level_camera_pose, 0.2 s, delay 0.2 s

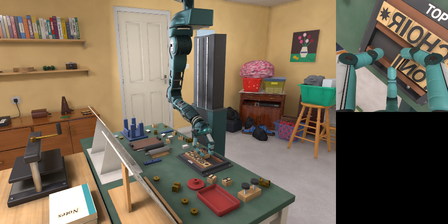R 188 476 955, 21 90 -38, -44 43 78, 37, tips 0 -27 152, 23 13 152, -23 13 152. Base. Camera 526, -1 26 97, 100 3 0
R547619489521590462456543578037t500500500i500500500m500500500 B500500500

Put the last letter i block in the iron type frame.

R547621489521590462456543578022i492495498m508496497
